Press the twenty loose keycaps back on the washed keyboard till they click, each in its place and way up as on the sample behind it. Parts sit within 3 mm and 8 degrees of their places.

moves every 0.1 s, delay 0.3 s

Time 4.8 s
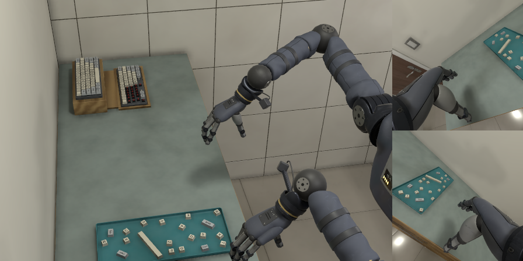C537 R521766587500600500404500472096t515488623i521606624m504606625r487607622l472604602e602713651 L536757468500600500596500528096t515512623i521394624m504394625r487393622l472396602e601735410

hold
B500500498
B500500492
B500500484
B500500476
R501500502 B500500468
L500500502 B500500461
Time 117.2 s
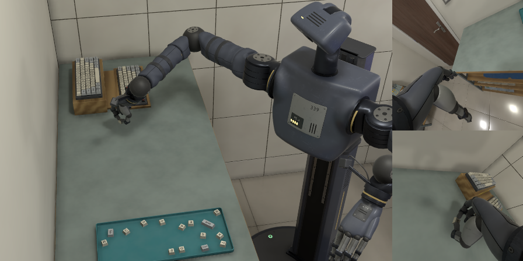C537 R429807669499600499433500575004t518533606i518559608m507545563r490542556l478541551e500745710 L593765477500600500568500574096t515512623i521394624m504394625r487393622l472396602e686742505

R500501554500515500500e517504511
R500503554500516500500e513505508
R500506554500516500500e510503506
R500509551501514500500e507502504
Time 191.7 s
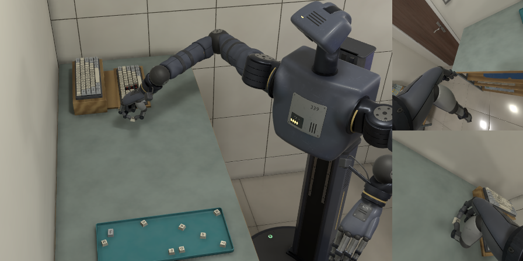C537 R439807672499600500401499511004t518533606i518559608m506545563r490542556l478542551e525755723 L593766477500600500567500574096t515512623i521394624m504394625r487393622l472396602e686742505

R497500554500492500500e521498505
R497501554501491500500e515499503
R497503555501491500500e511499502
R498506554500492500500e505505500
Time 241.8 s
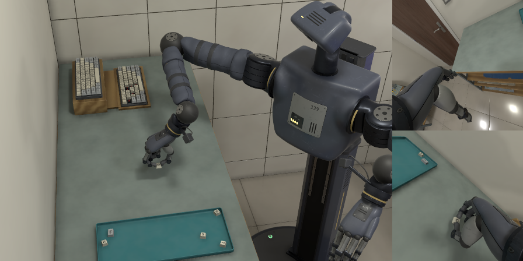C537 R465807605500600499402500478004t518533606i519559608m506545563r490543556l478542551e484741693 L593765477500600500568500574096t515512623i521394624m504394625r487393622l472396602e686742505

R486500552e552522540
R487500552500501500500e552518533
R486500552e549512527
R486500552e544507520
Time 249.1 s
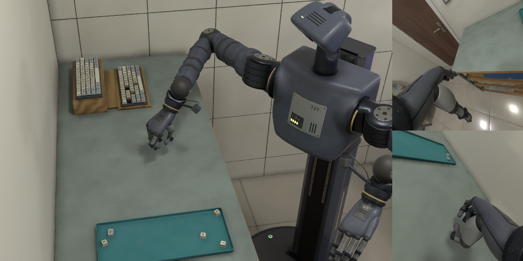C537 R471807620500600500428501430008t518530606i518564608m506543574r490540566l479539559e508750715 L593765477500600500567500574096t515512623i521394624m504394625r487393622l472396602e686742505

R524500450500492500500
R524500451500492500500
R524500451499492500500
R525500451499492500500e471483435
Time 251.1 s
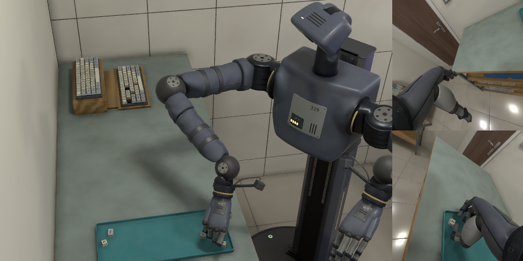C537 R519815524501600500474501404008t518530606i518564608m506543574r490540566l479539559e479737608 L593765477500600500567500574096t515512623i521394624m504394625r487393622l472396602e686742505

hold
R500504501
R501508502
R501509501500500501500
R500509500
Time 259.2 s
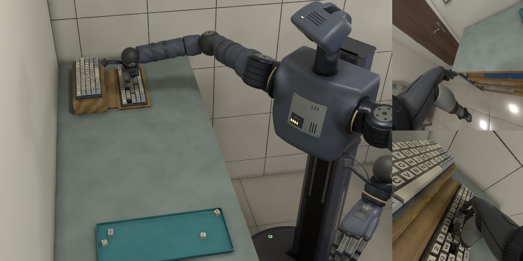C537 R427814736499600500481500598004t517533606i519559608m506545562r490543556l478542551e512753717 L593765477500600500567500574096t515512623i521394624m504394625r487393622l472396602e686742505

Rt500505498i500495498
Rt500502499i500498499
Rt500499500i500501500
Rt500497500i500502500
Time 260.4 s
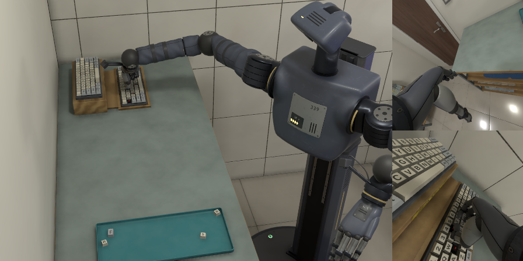C537 R426815736499600500481500598006t517532606i518563608m506543570r490541562l478540555e512753717 L593765477500600500567500574096t515512623i521394624m504394625r487393622l472396602e686742505

R500491498
R500484493500498500500i500499500m500500502r500500501l500500501
R501485479500492500500m500500503r500500502l500500502
R502489467500486500500t500496500i499504499m500500503r500500502
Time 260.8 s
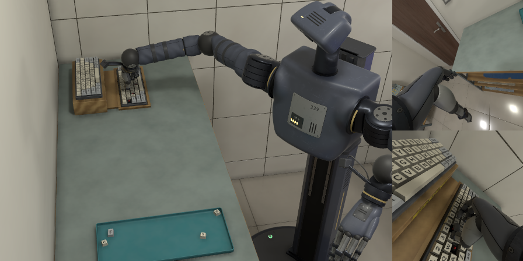C537 R426814736499600500480500598007t517532606i518563608m506544570r490540563l479540557e512753717 L593765477500600500567500574096t515512623i521394624m504394625r487393622l472396602e686742505

R501491460500482500500t500493501i499506499m500500502r500500502
R501493458500481500500l501500501e507503503
R502495457500481500500t500497500
R502497458500482500500
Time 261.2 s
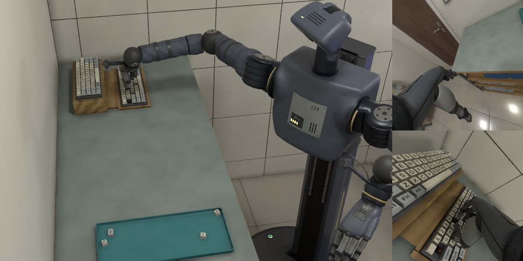C537 R427808723499600500462500592012t517528607i517566608m506543573r490540565l478540559e515753719 L593765477500600500567500574096t515512623i521394624m504394625r487393622l472396602e686742505

R501498458500482500500
R501499457500481499500
R502500457499481499500
R502500458499481500500e496500498
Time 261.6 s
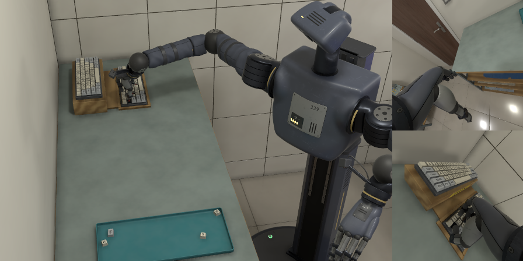C537 R427807702499600501435499576016t517525607i517568607m506543574r490540566l479540559e517753720 L593765477500600500567500574096t515512623i521394624m504394625r487393622l472396602e686742505

R501500458499482500500e494501497
R501500457499482500500e492500496
R501500457500481500500
R502500458500481500500
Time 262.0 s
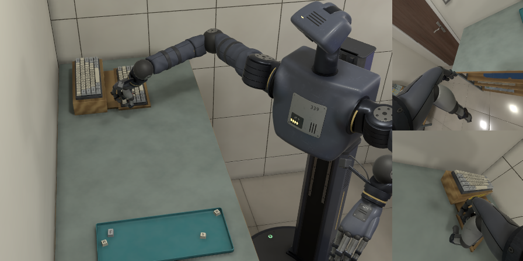C537 R428807685500600500418500557016t517525607i517568607m506543574r490540566l479540559e514752719 L593765477500600500567500574096t515512623i521394624m504394625r487393622l472396602e686742505

R502500458499481500500
R502500458499482500500
R501500457500482500500
R501500457500481500500
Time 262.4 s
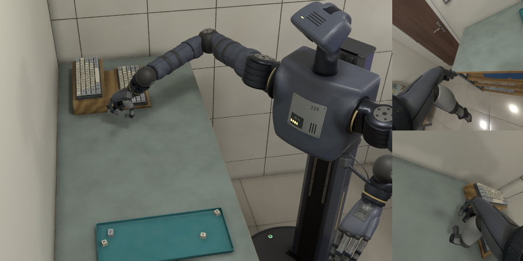C537 R429807666500600500405500531016t517525607i517568607m506543574r490540566l479540559e509750716 L593765477500600500567500574096t515512623i521394624m504394625r487393622l472396602e686742505

R501500458500481500500
R502500458500482500500
R502500458499482500500
R502499458499481500500
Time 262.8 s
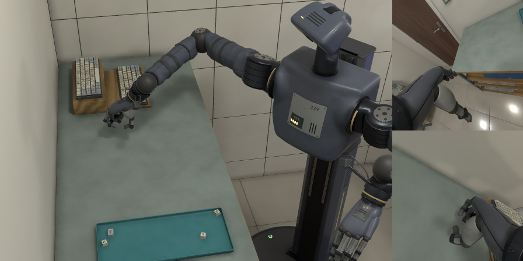C537 R429807647500600500400500503016t517525607i517568607m506543574r490540566l479540559e502747712 L593765477500600500567500574096t515512623i521394624m504394625r487393622l472396602e686742505

R501499458500481500500
R501500457500481500500
R501500457499482500500
R502500458499482500500
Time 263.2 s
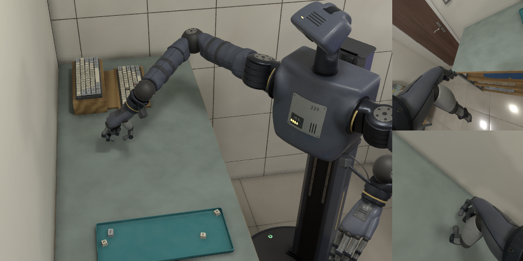C537 R430807629500600500403500475016t517525607i517568607m506543574r490540566l479540559e494744704 L593765477500600500567500574096t515512623i521394624m504394625r487393622l472396602e686742505

R502500458500482500500
R501499458500481500500e482491473
R501499457499481500500e482489472 Le501498501
R502500457499482500500e484490470
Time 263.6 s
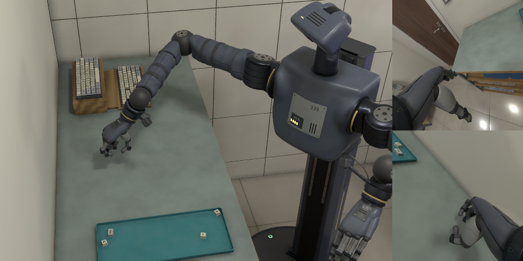C537 R431807610500600500414500449016t517525607i517568607m506543574r490540566l479540559e485742694 L593765477500600500567500574096t515512623i521394624m504394625r487393622l472396602e686742505

R502500458500482500500
R501499458500481500500
R501500458499481500500
R502500458499482500500
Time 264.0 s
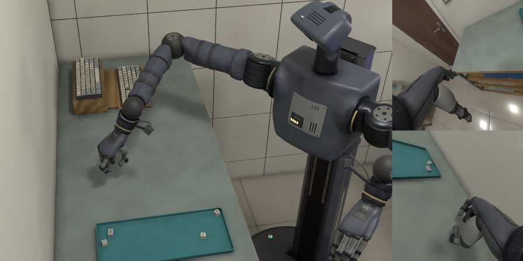C537 R431807588500600500435500424016t517525607i517568607m506543574r490540566l479540559e477738681 L593765477500600500567500574096t515512623i521394624m504394625r487393622l472396602e686742505

R502500458500482501500
R501500458500481501500
R501501457500481500500
R502504458500481500500
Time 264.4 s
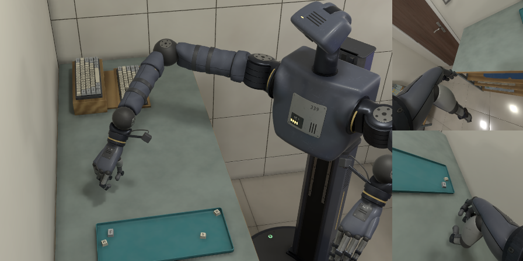C537 R432807572500600500455500411016t517525607i517568607m506543574r490540566l479540559e472737664 L593765477500600500567500574096t515512623i521394624m504394625r487393622l472396602e686742505

R502508458499481500500
R501510458499482500500
R501513460500482501500
R501514463500484501500
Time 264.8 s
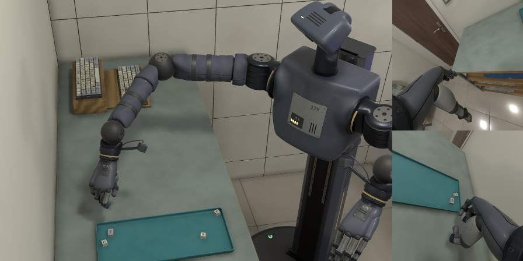C537 R432809553501600500483500402016t517525607i517568607m506543574r490540566l479540559e469742645 L593765477500600500567500574096t515512623i521394624m504394625r487393622l472396602e686742505

R501512473500488500500
R500507483499492501500
R499503492499496501500
hold
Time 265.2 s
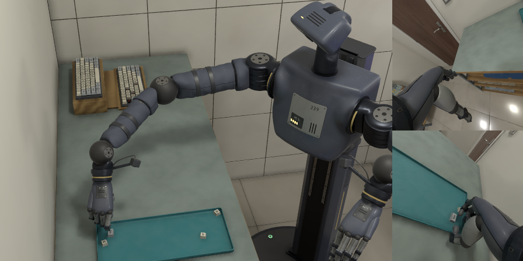C537 R433814537501600500506500400016t517525607i517568607m506543574r490540566l479540559e473751624 L593766477500600500567500574096t515512623i521394624m504394625r487393622l472396602e686742505

hold
R500500500
hold
hold
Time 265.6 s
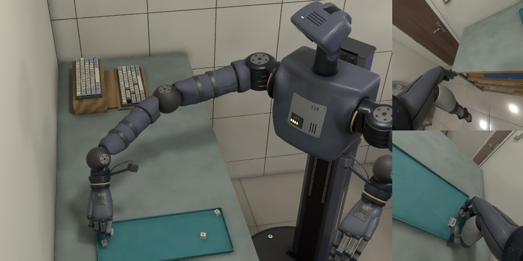C537 R433815535501600499510499400016t517525607i517568607m506543574r490540566l479540559e474752620 L593765477500600500567500574096t515512623i521394624m504394625r487393622l472396602e686742505

hold
R501504500
R502508500501499501500
R502510499e502501496
R500509500500500500500
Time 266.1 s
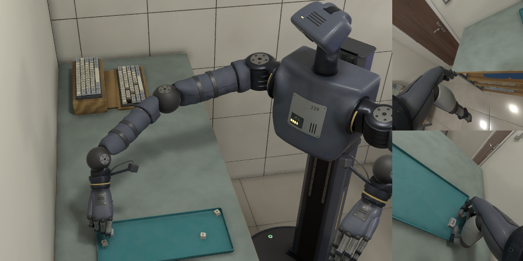C537 R433816535500600499510499400016t517525607i517568607m506543574r490540566l479540559e474753620 L593765477500600500567500574096t515512623i521394624m504394625r487393622l472396602e686742505

R499505500
R500503500
R501501499
R500501497
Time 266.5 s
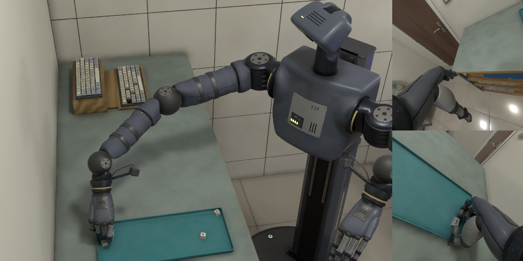C537 R433820535500600500510500401016t517525607i517568607m506543574r490540566l479540559e475754619 L593765477500600500567500574096t515512623i521394624m504394625r487393622l472396602e686742505

R500501496
R501501496
hold
hold
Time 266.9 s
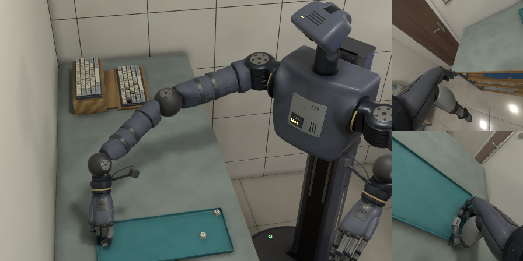C537 R433820534500600500510500401016t517525607i517568607m506543574r490540566l479540559e476754617 L593765477500600500567500574096t515512623i521394624m504394625r487393622l472396602e686742505

R499499500t500505499i500496500
Rt500505500
Ri500495500
Rt500501500i500495500
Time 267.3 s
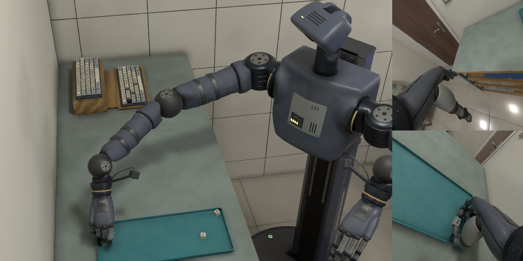C537 R433820533500600500510500401012t517527606i517566608m506543574r490540566l479540559e476754616 L593765477500600500567500574096t515512623i521394624m504394625r487393622l472396602e686742505

Rt500499499i500498499
Rt501502498i501497498m500500498r500500498l500500498
Rt501506497i501496497m500500497r500500497
Rm500500497r500500497l500500497
